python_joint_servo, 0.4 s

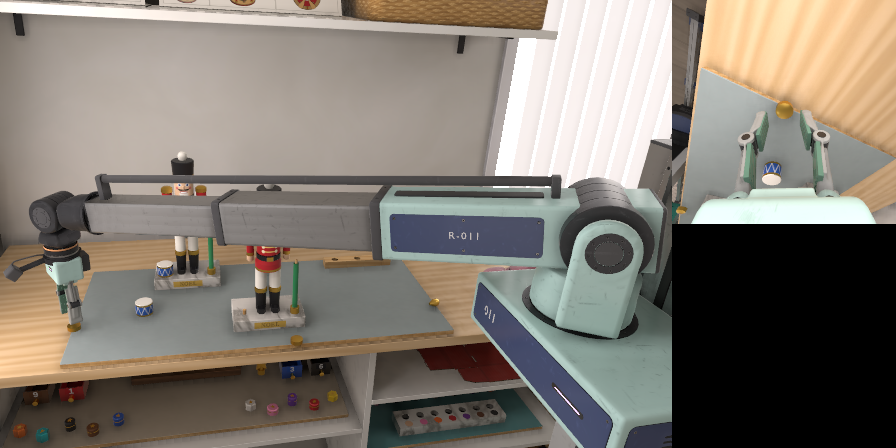R joints 31 82 256 256 0 -82 119, 876 -491 57, 0 0 -100, 50 -87 0, 41. Torso joints 698. Base. Camera 585 594 705, -23 -89 -38, -97 23 6
arm.servo_j([0.537, 1.422, 0.256, 0.256, 0.002, -1.423, 2.081])
arm.gripper.move(0.041)
torso.move(0.698)
base.move(0.000, 0.000, 0.000)

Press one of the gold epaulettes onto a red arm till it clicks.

arm.servo_j([0.539, 1.395, 0.258, 0.258, 0.002, -1.395, 2.079])
